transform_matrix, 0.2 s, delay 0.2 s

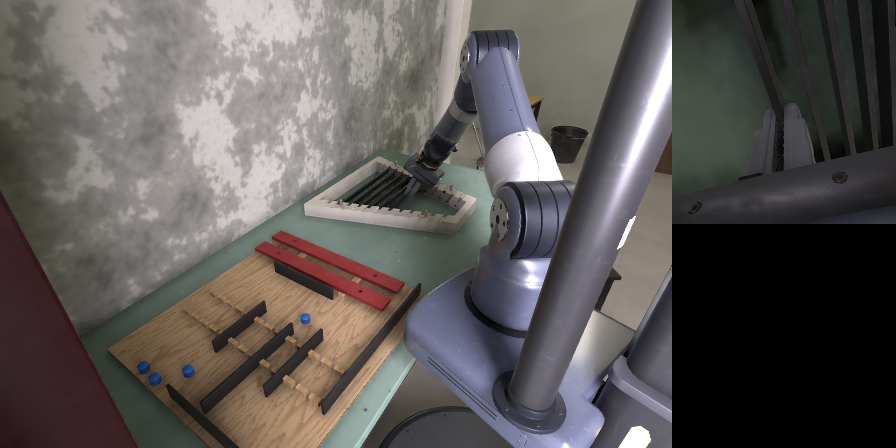R 598 -298 38, 41 13 -91, 86 29 43, 5. Base. Camera -171 535 615, 70 -49 -53, -59 -81 -3
matrix: -0.319 0.857 0.405 0.598 0.948 0.291 0.130 -0.298 -0.007 0.425 -0.905 0.038; gripper: 0.005
base: 0.000 0.000 0.000

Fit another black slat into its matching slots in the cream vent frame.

matrix: -0.318 0.856 0.407 0.600 0.948 0.291 0.129 -0.297 -0.008 0.426 -0.904 0.034; gripper: 0.000
